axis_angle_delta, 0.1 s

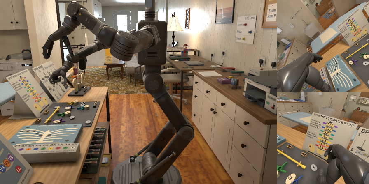R 590 -96 924, -6 44 -90, 99 12 -1, 26, tips 16 19 106, 16 75 108, 6 44 74, -10 40 66, -21 39 60. L 420 352 1174, -1 3 -100, -100 0 1, 96, tips 15 12 123, 21 -106 124, 4 -106 125, -13 -107 122, -28 -104 102. Base. Camera 85 1458 1297, -3 -96 -27, -100 4 -2

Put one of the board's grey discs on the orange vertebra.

right position: 0.7 1.6 -5.4; rotation: 0.11 -0.07 -0.99 10.8; gripper: 2.6; thumb: 0.0 0.0 0.0; index: 0.0 0.0 -0.1; middle: 0.0 0.0 0.0; ring: 0.0 -0.1 0.0; little: 0.0 0.0 0.0
left position: 0.0 0.0 0.0
base: 0.0 0.0 0.0
